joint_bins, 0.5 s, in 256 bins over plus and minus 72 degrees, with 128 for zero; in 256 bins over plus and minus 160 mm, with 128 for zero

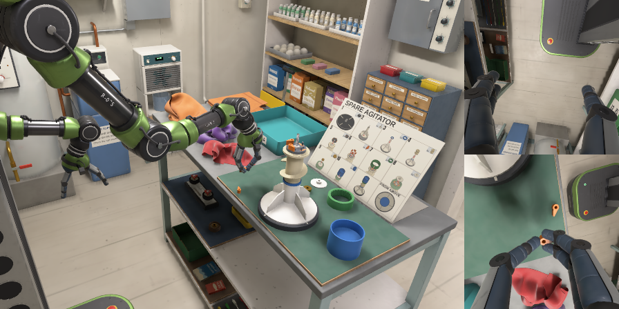R joints -17 29 65 -17 -63 -150, 661 -67 945, -10 1 -99, -98 16 10, 1, tips 0 -10 145, 12 9 147, -12 7 147. L joints 0 -39 116 0 -111 0, 152 221 844, 10 0 -99, -99 0 -10, 126, tips 0 75 145, 12 -74 147, -12 -74 147. Torso joints 760. Base. Camera 34 -1002 1645, 45 74 -50, 86 -50 3

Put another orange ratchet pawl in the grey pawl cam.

134 142 131 113 93 155 1 128 128 128 128 128 128 128 128 128 128 128 128 128 128 128 255 128 128 128 128 128 128 128 128 128 128 128 128 128
